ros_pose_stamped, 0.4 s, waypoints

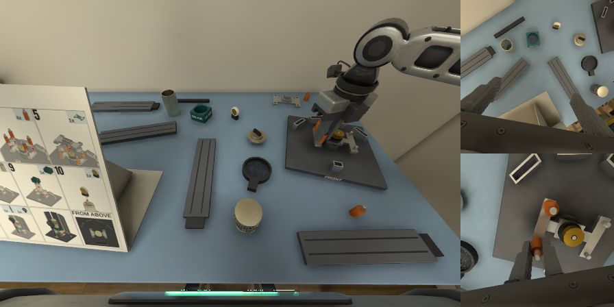R 424 -252 76, 0 0 -100, 25 -97 0, 17. L 464 197 361, 18 -18 -97, -71 -70 0, 110. Base. Head 0 50. Camera 117 0 363, 64 0 -77, 0 -100 0
right_pose: {position: {x: 0.4236, y: -0.2521, z: 0.0757}, orientation: {x: 0.992, y: 0.125, z: -0.002, w: 0.001}}
right_gripper: {position: 0.0169}
left_pose: {position: {x: 0.4638, y: 0.1969, z: 0.3611}, orientation: {x: 0.915, y: -0.382, z: 0.121, w: 0.048}}
left_gripper: {position: 0.1100}
base: {forward: 0.0000, left: 0.0000, turn_left: 0.000}
head: {pan: 0.001, tilt: 0.872}

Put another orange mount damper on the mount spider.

right_pose: {position: {x: 0.4237, y: -0.2520, z: 0.0682}, orientation: {x: 0.992, y: 0.125, z: -0.002, w: 0.001}}
right_gripper: {position: 0.0121}
left_pose: {position: {x: 0.4638, y: 0.1971, z: 0.3613}, orientation: {x: 0.915, y: -0.382, z: 0.121, w: 0.048}}
base: {forward: -0.0002, left: 0.0000, turn_left: 0.000}
